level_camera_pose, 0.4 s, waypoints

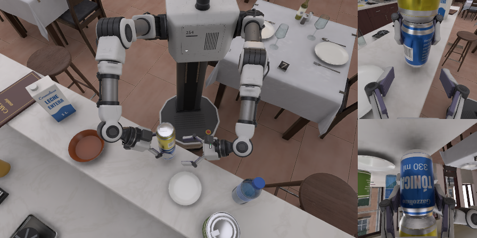R -34 721 290, 82 58 -1, 1 1 100, 60. L 25 763 288, -93 35 6, 6 0 100, 87. Camera 818, 1 87 49, 100 -1 0
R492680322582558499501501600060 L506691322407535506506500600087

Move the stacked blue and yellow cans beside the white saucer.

R492685323582557500501500600051
